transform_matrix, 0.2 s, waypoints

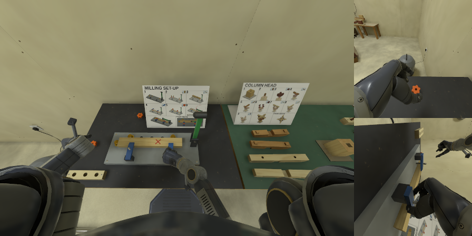R 343 38 43, 75 2 -66, 2 100 4, 15, tips 15 26 124, 17 68 126, 6 45 63, -10 43 56, -22 42 51. L 387 515 137, 63 16 -76, 26 -97 0, 40, tips 15 -9 124, 15 -85 126, 6 -44 74, -10 -40 66, -21 -39 60. Base. Head 0 54. Camera 103 2 716, 58 0 -81, 0 -100 0
right matrix: -0.661 0.017 0.750 0.343 0.043 0.999 0.015 0.038 -0.749 0.042 -0.661 0.043; gripper: 0.015; thumb: 0.015 0.026 0.124; index: 0.017 0.068 0.126; middle: 0.006 0.045 0.063; ring: -0.010 0.043 0.056; little: -0.022 0.042 0.051
left matrix: 0.737 0.256 0.625 0.387 0.198 -0.967 0.163 0.515 0.646 0.003 -0.763 0.137; gripper: 0.040; thumb: 0.015 -0.009 0.124; index: 0.015 -0.085 0.126; middle: 0.006 -0.044 0.074; ring: -0.010 -0.040 0.066; little: -0.021 -0.039 0.060
base: 0.000 0.000 0.000
head: -0.001 0.950

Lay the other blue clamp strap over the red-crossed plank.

right matrix: -0.666 0.012 0.746 0.345 0.033 0.999 0.013 0.039 -0.746 0.033 -0.666 0.048; gripper: 0.028; thumb: 0.016 0.014 0.124; index: 0.017 0.079 0.126; middle: 0.006 0.044 0.068; ring: -0.010 0.042 0.059; little: -0.021 0.041 0.052
left matrix: 0.557 0.683 0.472 0.406 0.521 -0.730 0.442 0.542 0.647 -0.001 -0.762 0.091; gripper: 0.041; thumb: 0.015 -0.008 0.124; index: 0.015 -0.085 0.125; middle: 0.006 -0.043 0.073; ring: -0.010 -0.040 0.065; little: -0.021 -0.039 0.059
